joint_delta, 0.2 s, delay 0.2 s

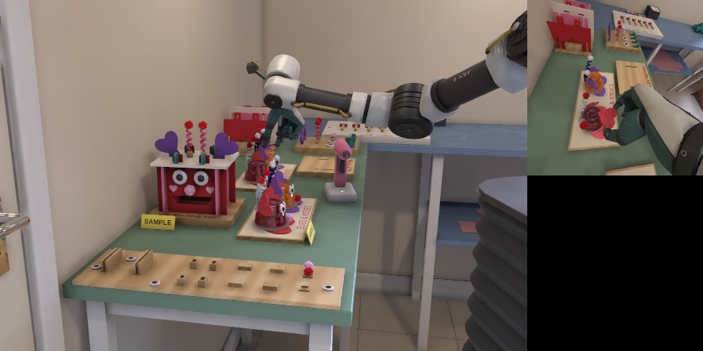R joints 26 57 67 15 -95 118, 377 -749 123, 34 -16 -93, -68 -72 -13, 27, tips 15 18 125, 15 76 126, 6 44 73, -9 40 65, -22 39 59. Torso joints 360. Base. Camera 625 687 434, -15 -95 -27, -99 15 0

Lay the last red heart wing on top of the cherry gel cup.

R542430420346569475498t500501500i500499500m500500500l500500500 B500500500
